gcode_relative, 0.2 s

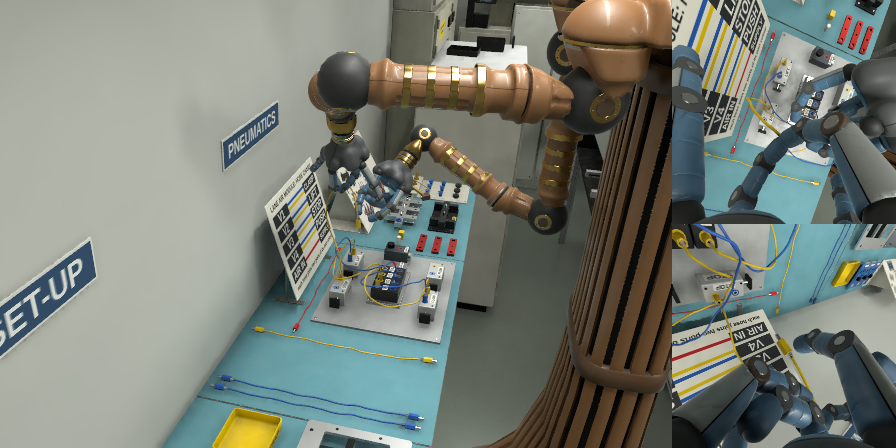R 574 -159 302, 45 59 -67, 46 49 74, 0, tips 0 29 136, 29 0 179, 0 -24 90, -30 0 179. L 629 -147 383, 0 -39 -92, -40 -84 36, 0, tips 0 7 164, 128 0 172, 0 -7 163, -116 0 177. Base. Camera 252 1447 1071, 22 -87 -44, -97 -26 2

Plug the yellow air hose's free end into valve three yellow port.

T1 G91 G1 X9.2 Y10.9 Z-6.8 A-0.1 B1.1 C0.0 S0.0
